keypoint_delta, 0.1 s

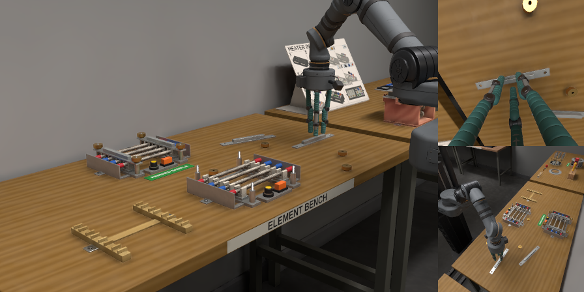R 313 445 1645, 0 100 -1, -27 -1 -96, 32. Base. Camera 487, 0 29 96, 100 1 0

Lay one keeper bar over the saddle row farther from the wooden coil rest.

R497513502502500504500500495
